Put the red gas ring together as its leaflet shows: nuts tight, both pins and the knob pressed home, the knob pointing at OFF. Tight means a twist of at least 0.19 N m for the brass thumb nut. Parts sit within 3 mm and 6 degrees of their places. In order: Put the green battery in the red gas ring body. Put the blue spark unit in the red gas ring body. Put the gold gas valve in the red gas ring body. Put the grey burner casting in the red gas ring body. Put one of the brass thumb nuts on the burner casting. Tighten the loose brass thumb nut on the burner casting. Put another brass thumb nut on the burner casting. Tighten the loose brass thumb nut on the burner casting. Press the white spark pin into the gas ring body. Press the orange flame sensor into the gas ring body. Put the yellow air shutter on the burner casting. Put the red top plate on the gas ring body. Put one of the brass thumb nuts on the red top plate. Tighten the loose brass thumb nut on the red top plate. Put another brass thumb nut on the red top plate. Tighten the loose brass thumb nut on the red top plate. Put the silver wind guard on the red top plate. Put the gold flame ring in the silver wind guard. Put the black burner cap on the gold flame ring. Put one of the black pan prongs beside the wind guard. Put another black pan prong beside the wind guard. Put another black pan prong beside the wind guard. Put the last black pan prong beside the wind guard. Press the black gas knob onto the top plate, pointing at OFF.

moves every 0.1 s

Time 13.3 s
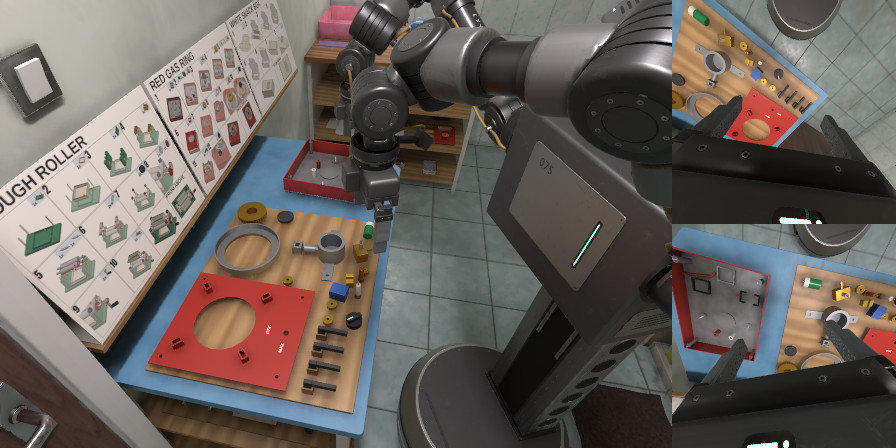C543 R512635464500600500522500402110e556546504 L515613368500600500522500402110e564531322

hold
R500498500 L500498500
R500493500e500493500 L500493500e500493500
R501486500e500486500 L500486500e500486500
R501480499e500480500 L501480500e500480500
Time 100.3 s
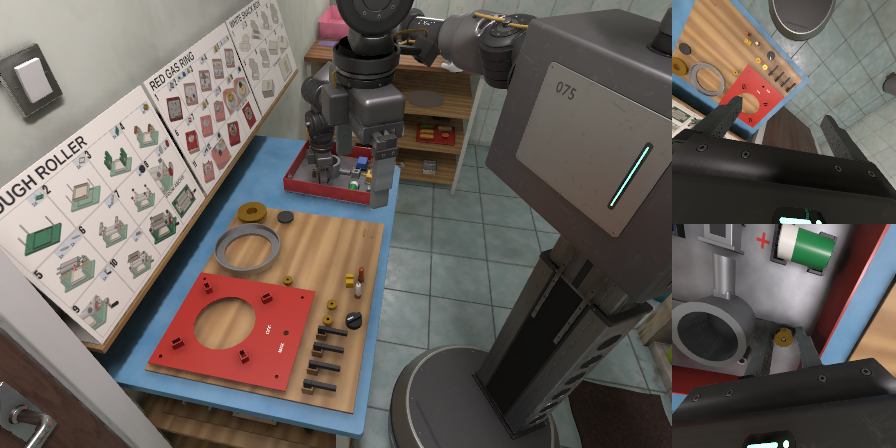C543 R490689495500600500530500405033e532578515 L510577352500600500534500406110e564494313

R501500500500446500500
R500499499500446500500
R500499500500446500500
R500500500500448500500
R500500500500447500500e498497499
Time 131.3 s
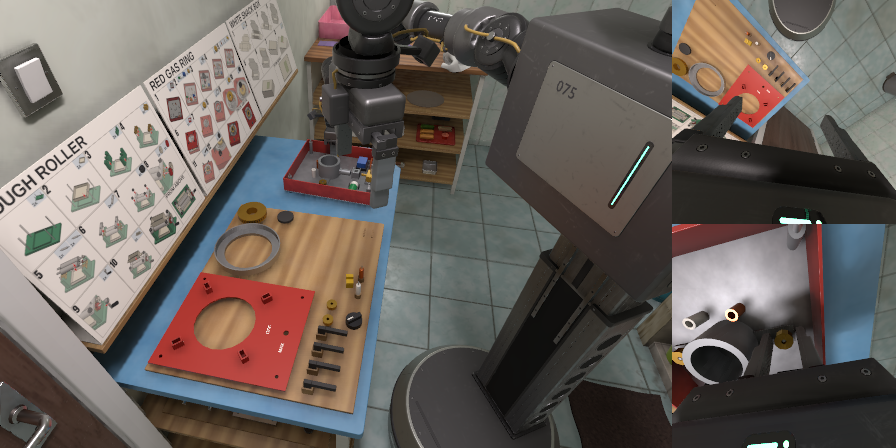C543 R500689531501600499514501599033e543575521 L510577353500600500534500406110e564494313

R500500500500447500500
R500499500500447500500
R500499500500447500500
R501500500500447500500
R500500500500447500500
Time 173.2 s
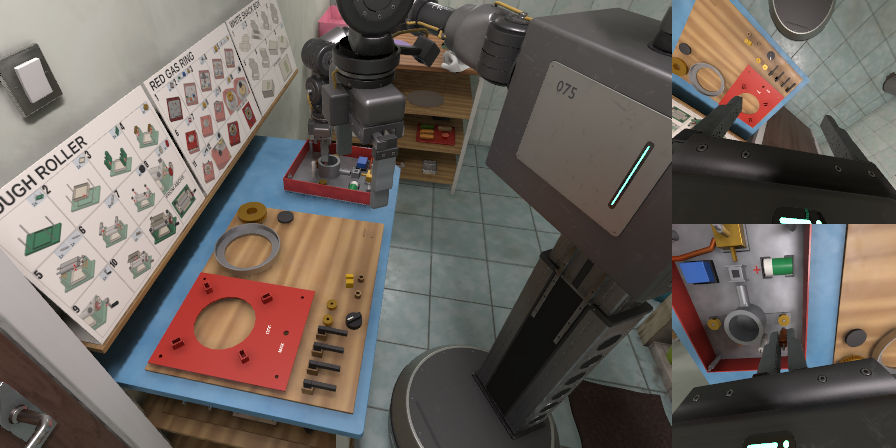C543 R492665497500600500486500401010e541568520 L510577352500600500534500406110e563494313

R488503548500518500500
R489505544500515500500
R490509537501512500500
R492513529501509500500
R494517519501506500500
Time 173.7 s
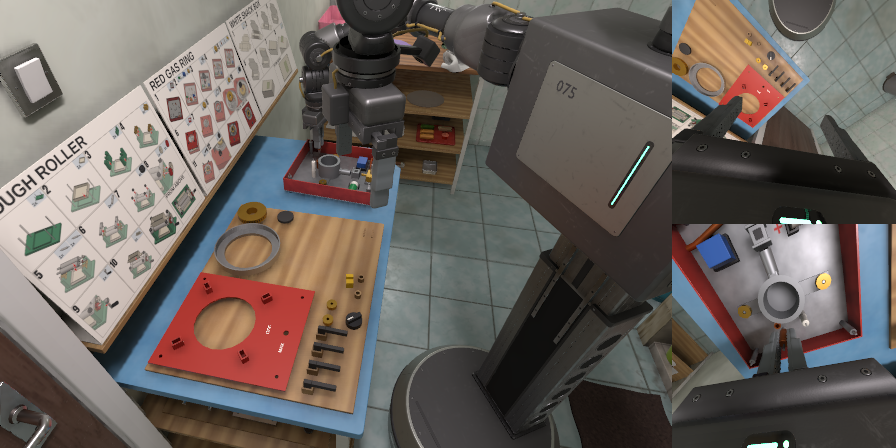C543 R486669519501600500461500408010e539569520 L510577353500600500534500406110e563494313

R497519513501504501500
R499517506
R500512502
R500506500500500500500
hold
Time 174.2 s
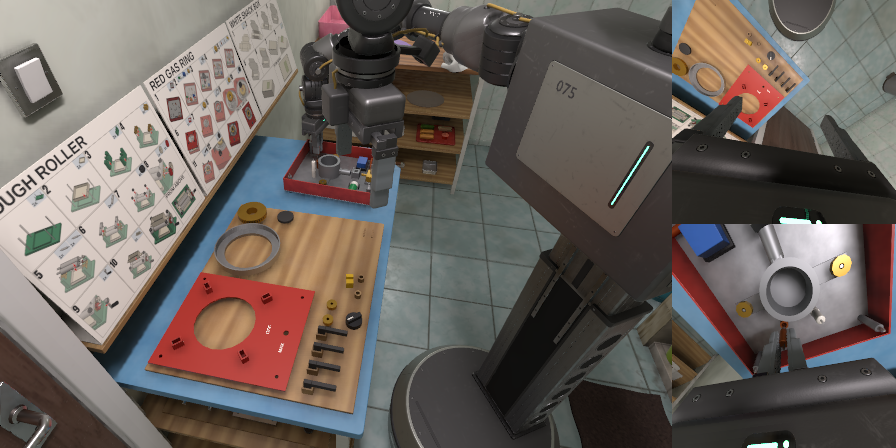C543 R486677523500600500458500409010e536571518 L510577353500600500534500406110e563494313

hold
hold
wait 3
R500503499
R500506499
R500507500
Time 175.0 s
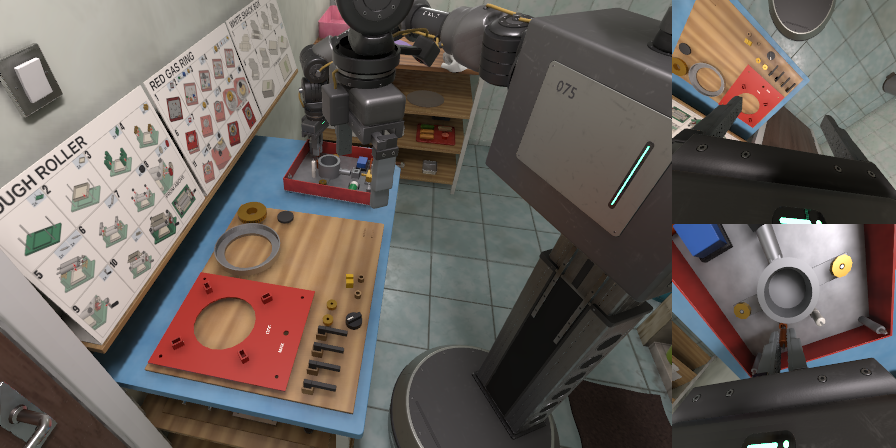C543 R485678522500600500458500409010e535572517 L510577352500600500534500406110e563494313

R500507500
R500506500
R500504500
R500502499
R500501499
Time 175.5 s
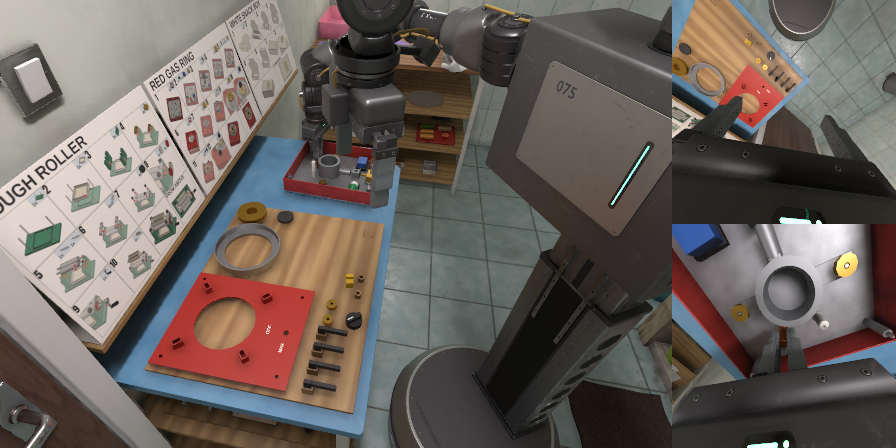C543 R486681522500600500458500409010e534573516 L510577353500600500534500406110e563494313

hold
hold
R500502500499500501500
R500504500
R500505500500500500500
R500505499
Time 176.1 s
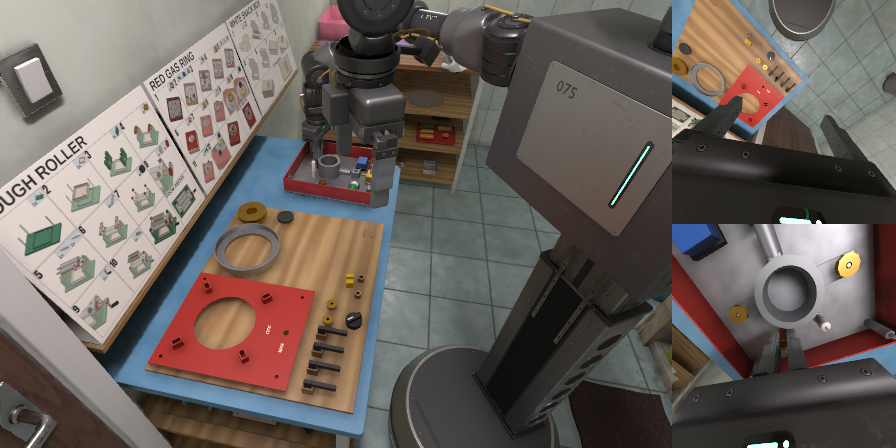C543 R486682523500600500458500409010e533573516 L510577353500600500534500406110e563494313

R500504499
R500504499
hold
R500505499
hold
